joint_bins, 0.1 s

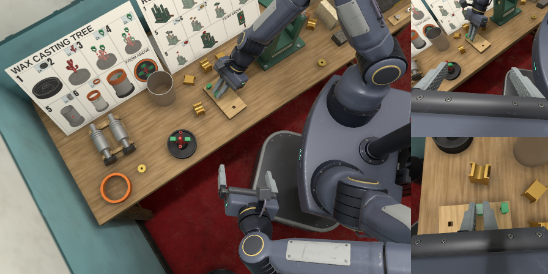R joints -12 45 -15 113 81 18 48, 494 -87 865, 33 46 -83, 81 -58 0, 12. L joints 8 -4 -17 120 36 68 50, 348 208 1103, 25 -76 -60, -97 -16 -20, 110. Torso joints 539. Base. Camera 399 347 1873, 9 -25 -96, -96 -27 -2

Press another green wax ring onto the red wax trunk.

115 121 119 129 115 131 151 0 128 128 128 128 128 128 128 255 128 128 128 128
